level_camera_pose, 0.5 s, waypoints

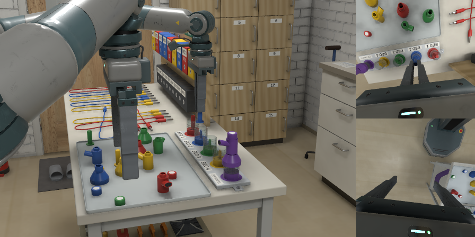R -92 289 693, 0 100 0, -23 0 97, 128. L 63 407 1349, -1 100 0, -23 0 97, 13. Base. Camera 540, 0 31 95, 100 1 0
R477572423500600500477500597128 L516602587499600500477500597013 B500500500

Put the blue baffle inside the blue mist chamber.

L517605588501600500478500598000
